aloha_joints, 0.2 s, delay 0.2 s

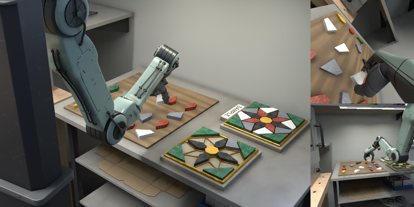R joints 6 15 100 27 -83 -69, 661 27 80, 30 -17 -94, 49 87 0, 31, tips 19 21 149, 20 89 150, 8 54 76, -13 50 68. Torso joints 735. Base. Camera -633 -633 821, 78 41 -47, 47 -88 1
[0.108, 0.269, 1.750, 0.466, -1.449, -1.201, 0.27, 0.019, 0.021, 0.149, 0.020, 0.089, 0.150, 0.008, 0.054, 0.076, -0.013, 0.050, 0.068, 0.735, 0.000, 0.000, 0.000]

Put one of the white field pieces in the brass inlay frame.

[0.268, 0.180, 1.908, 0.557, -1.593, -1.317, 0.14, 0.020, 0.032, 0.147, 0.021, 0.078, 0.148, 0.008, 0.053, 0.076, -0.013, 0.051, 0.068, 0.735, 0.000, 0.000, 0.000]
